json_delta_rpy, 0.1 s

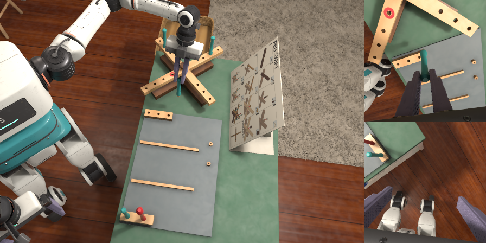R 436 -61 328, 0 0 -100, 0 -100 0, 128. L 232 597 226, 15 -27 -95, 85 52 -1, 17. Base. Camera 766 149 1172, -35 31 -88, 63 78 2

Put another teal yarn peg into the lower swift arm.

{"left": {"position": {"x": 8.3, "y": 19.7, "z": 3.5}, "rotation": {"roll": 0.0, "pitch": -0.1, "yaw": 1.9}, "grip": 0.00}}
